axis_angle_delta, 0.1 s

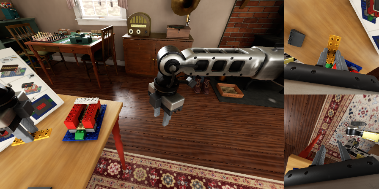R 370 -165 89, 0 0 -100, -97 -25 0, 38. L 418 247 94, -1 0 -100, 100 3 -1, 25. Base. Camera 123 -24 409, 76 -22 -62, -28 -96 0

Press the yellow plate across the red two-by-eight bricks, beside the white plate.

right position: 0.0 0.0 0.0; rotation: 0.81 0.59 -0.06 0.1
left position: 3.2 -4.5 0.9; rotation: 0.00 -0.04 -1.00 5.0; gripper: 1.5
base: 0.0 0.0 0.0
